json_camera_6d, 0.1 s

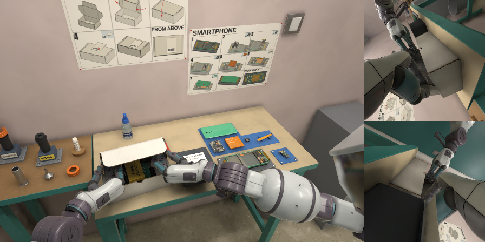R -64 123 828, -53 -43 73, -84 24 -48, 5, tips 22 39 153, 29 60 154, 6 69 150. L -248 157 776, -32 -47 82, -95 19 -25, 0, tips 21 -41 152, 28 -57 153, 6 -59 151. Base. Camera 712, 2 -79 -61
{"right": {"position": [-0.064, 0.123, 0.828], "rotation": [-0.033, 0.873, 0.487, -0.844, 0.236, -0.481], "gripper": 0.005, "thumb": [0.022, 0.039, 0.153], "index": [0.029, 0.060, 0.154], "middle": [0.006, 0.069, 0.150]}, "left": {"position": [-0.248, 0.157, 0.776], "rotation": [0.039, 0.860, 0.508, -0.948, 0.193, -0.253], "gripper": 0.000, "thumb": [0.021, -0.041, 0.152], "index": [0.028, -0.057, 0.153], "middle": [0.006, -0.059, 0.151]}, "base": [0.000, 0.000, 0.000]}

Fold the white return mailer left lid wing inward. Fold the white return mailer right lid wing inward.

{"right": {"position": [-0.053, 0.137, 0.795], "rotation": [-0.006, 0.890, 0.456, -0.825, 0.253, -0.506], "gripper": 0.010, "thumb": [0.022, 0.035, 0.153], "index": [0.029, 0.065, 0.154], "middle": [0.006, 0.074, 0.151]}, "left": {"position": [-0.247, 0.157, 0.776], "rotation": [0.038, 0.859, 0.510, -0.948, 0.192, -0.254], "gripper": 0.000, "thumb": [0.025, -0.070, 0.141], "index": [0.029, -0.042, 0.145], "middle": [0.007, -0.054, 0.148]}, "base": [0.000, 0.000, 0.000]}
